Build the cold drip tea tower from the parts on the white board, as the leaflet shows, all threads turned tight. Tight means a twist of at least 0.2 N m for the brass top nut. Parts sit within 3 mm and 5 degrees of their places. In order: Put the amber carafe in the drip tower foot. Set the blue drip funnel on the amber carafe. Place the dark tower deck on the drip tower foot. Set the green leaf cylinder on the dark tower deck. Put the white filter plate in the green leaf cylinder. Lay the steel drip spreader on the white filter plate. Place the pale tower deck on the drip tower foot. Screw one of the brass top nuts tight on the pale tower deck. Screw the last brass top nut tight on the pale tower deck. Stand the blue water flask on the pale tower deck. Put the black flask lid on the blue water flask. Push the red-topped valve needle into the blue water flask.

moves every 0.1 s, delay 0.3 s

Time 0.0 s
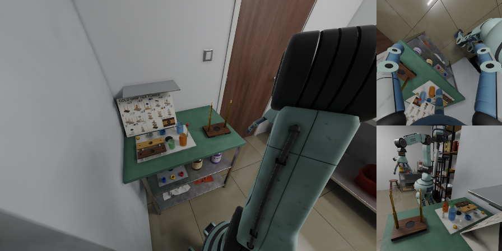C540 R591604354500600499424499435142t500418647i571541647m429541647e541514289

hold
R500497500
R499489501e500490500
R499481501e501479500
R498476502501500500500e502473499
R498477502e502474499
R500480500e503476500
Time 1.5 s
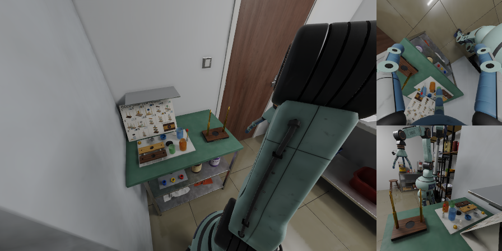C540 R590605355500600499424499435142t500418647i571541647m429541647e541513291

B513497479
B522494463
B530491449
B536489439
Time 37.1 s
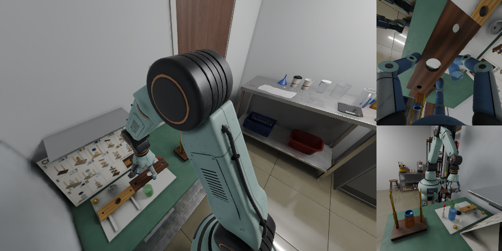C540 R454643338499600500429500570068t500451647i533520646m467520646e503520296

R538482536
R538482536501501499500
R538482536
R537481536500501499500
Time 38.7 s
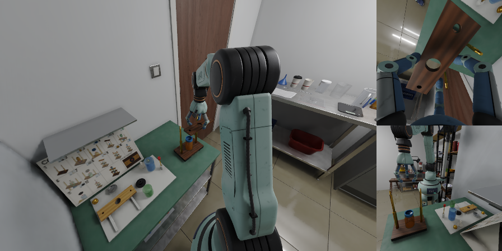C540 R514617392500600499432500574068t500451646i533520646m467520646e523522312

Ri500492498m503491498
hold
hold
hold
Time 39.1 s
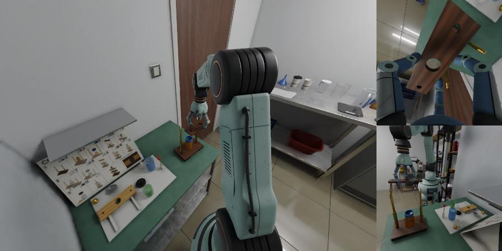C540 R515617393500600500432500574068t500451646i533520646m467520646e523522313

R494501507
R487501515
R480502522500500501500
R476503527
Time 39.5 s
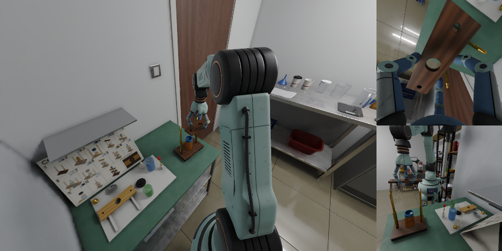C540 R514617393500600500432500574068t500451646i534520645m468519646e523523314

R475504528
R477505525
R484505517
R492504509500500501500
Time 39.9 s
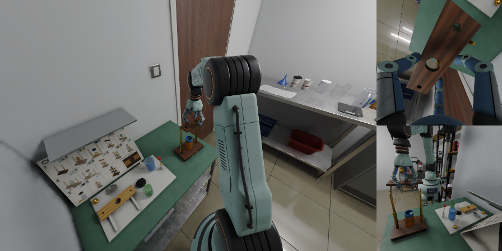C540 R506618403499600500432500574068t500451646i534520645m468519646e519530324

R497502504
R499502502
R499504501
R499506500
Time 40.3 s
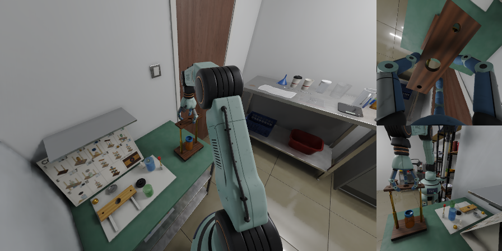C540 R500620410499600499432500574068t500451646i534520645m468519646e517535329

R500506500
R500506500
R500508500
R500509500
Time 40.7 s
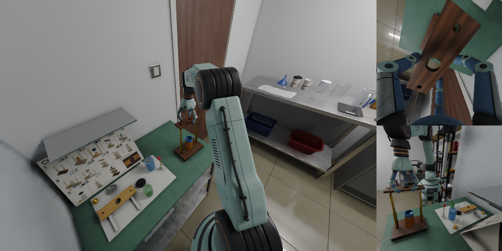C540 R499622411499600500432499574068t500451646i534520645m468519646e517536329

R500509500
R500509500
R500507500
R500505500
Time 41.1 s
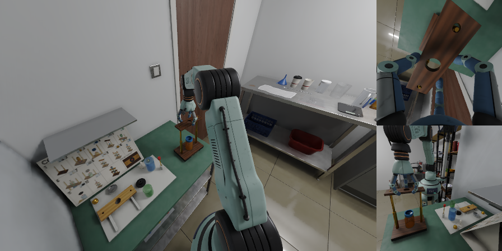C540 R499626411499600500432499574068t500451646i534520645m468519646e517536330

R500504499
hold
hold
hold
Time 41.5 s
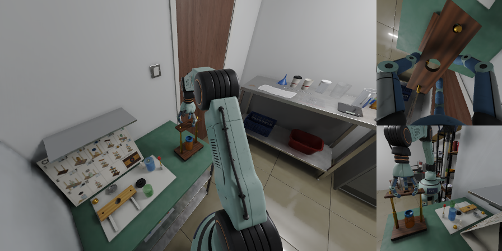C540 R499629411499600500432499574068t500451646i533520645m468520646e516537331

R499499499
hold
R499500498
R500500498
hold
R501500498
R501500499
R501500499
R501500500
hold
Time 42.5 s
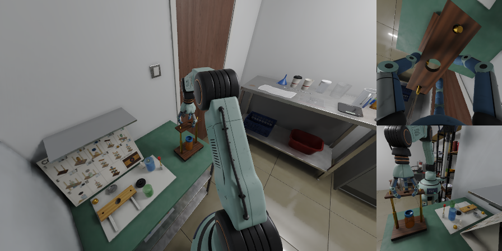C540 R499629411499600500432499574068t500451646i533520645m467520646e517537331

R500500501
R499500501
R498500500
R498500499
R499500498
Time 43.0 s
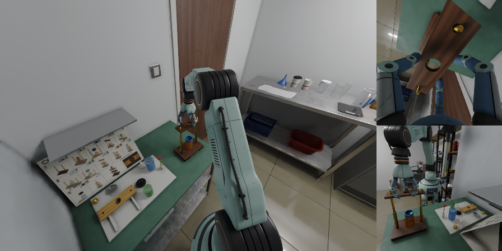C540 R499629411499600500432499574068t500451646i534520645m468520646e516537331

hold
R500500497
R501500497
R501500498
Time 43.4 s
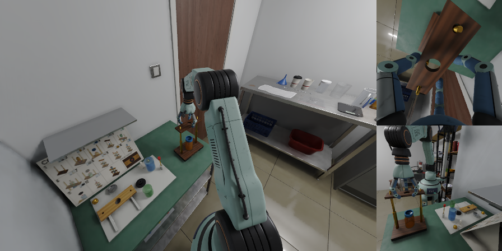C540 R499629411499600500432499574068t500451646i533520645m467520646e516537331

R502500499
R502500500
hold
R501500501
R500501500
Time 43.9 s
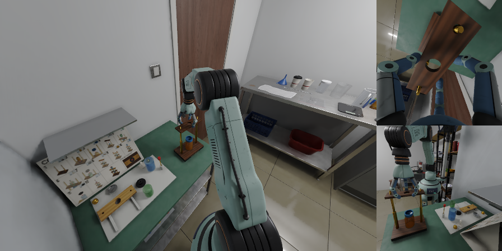C540 R500629411499600500432499574068t500452646i533521645m467520646e517537331

R499501499
hold
hold
hold
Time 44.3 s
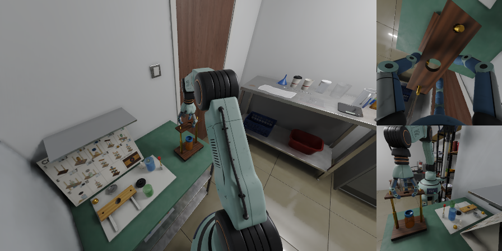C540 R499630411499600500432499574068t500451646i534520645m468520646e516537331

R500509499
R500518499
R500522500
R500523500
R500523499
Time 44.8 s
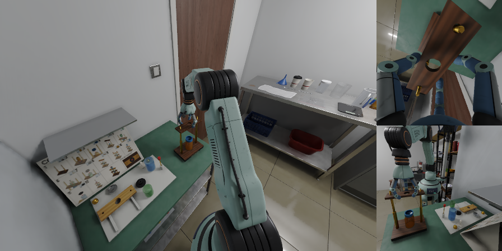C540 R499632411499600500432499574068t500451646i534520645m468520646e516538332

R500523500
R500523500
R500522500
R500520500
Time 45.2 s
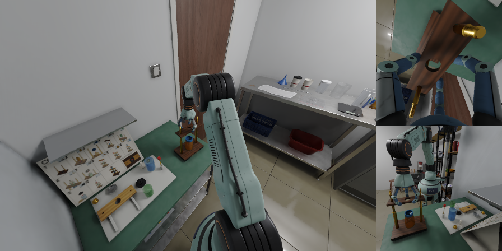C540 R499642411499600500432499574068t500451646i534520645m468520646e515542335

R500519500
R500513500
R500508500
R500505500
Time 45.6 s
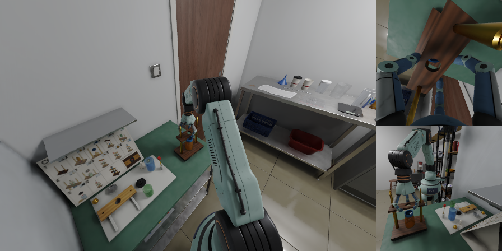C540 R499652411499600499432500574068t500451646i534520645m468520646e515545338

R500504500
hold
hold
Rt500507500i500496500m501496500
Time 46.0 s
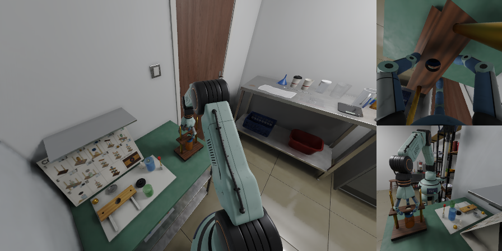C540 R499655411499600500432499574068t500451646i534520645m468520646e515547339

R500501499t500501500i499500500m500500501
Rt500498500i502501500m498501500
Rt500496500i504502500m496501500
R500500500t500491500i513506500m486506500
Ri514506501m484507500
Rt500499500i509504501m490505500
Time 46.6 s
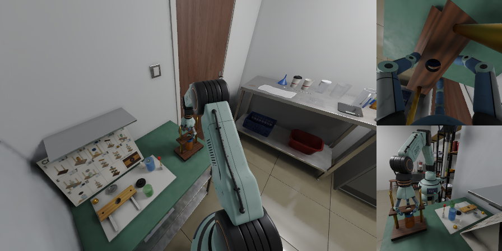C540 R499655411499600500432499574071t500449646i534522646m467521646e515547339

Rt500504500i503501500m497501500
R500493500t500504500
R500482500
R500468500
